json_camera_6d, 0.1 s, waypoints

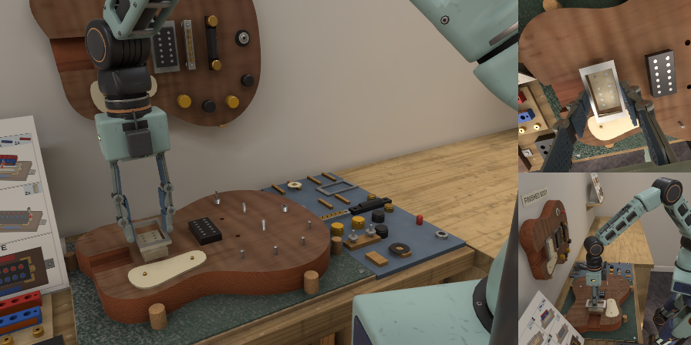R -181 82 675, 5 93 36, 89 -20 40, 48. Base. Camera 412, -5 -93 -36
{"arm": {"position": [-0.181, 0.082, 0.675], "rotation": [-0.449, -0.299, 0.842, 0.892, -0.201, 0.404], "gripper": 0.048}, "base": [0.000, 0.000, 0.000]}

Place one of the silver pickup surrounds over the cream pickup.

{"arm": {"position": [-0.181, 0.086, 0.677], "rotation": [-0.447, -0.300, 0.843, 0.893, -0.201, 0.402], "gripper": 0.041}, "base": [0.001, 0.000, 0.000]}
